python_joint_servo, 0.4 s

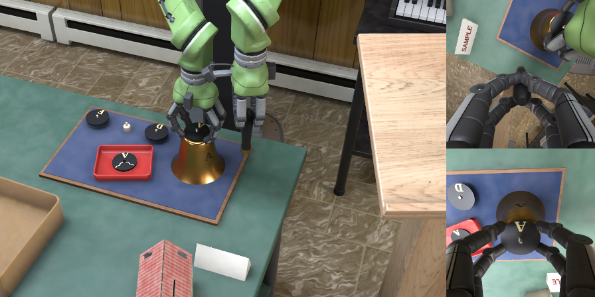R joints -13 23 27 49 137 123 81, 595 -78 122, 0 0 -100, 35 94 0, 40, tips 19 -28 146, 18 28 146, -18 29 146, -18 -29 146. L joints -16 62 -4 41 136 125 158, 678 26 227, 0 0 -100, -100 -9 0, 0, tips 19 5 146, 18 -5 146, -18 -5 146, -18 5 146. Torso joints 790. Base. Camera 1614 -53 1065, -71 2 -70, 2 100 1
right.servo_j([-0.230, 0.398, 0.476, 0.861, 2.397, 2.146, 1.416])
right.gripper.move(0.040)
right.move_thumb(0.019, -0.028, 0.146)
right.move_index(0.018, 0.028, 0.146)
right.move_middle(-0.018, 0.029, 0.146)
right.move_ring(-0.018, -0.029, 0.146)
left.servo_j([-0.281, 1.090, -0.063, 0.723, 2.379, 2.174, 2.750])
left.gripper.move(0.000)
left.move_thumb(0.019, 0.005, 0.146)
left.move_index(0.018, -0.005, 0.146)
left.move_middle(-0.018, -0.005, 0.146)
left.move_ring(-0.018, 0.005, 0.146)
torso.move(0.790)
base.move(0.000, 0.000, 0.000)

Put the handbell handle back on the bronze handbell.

right.servo_j([-0.235, 0.377, 0.486, 0.883, 2.393, 2.138, 1.415])
right.gripper.move(0.042)
right.move_thumb(0.019, -0.030, 0.146)
right.move_index(0.018, 0.029, 0.146)
right.move_middle(-0.018, 0.030, 0.146)
right.move_ring(-0.018, -0.031, 0.146)
left.move_thumb(0.018, -0.019, 0.132)
left.move_index(0.018, 0.028, 0.123)
left.move_middle(-0.018, 0.029, 0.123)
left.move_ring(-0.018, -0.027, 0.123)
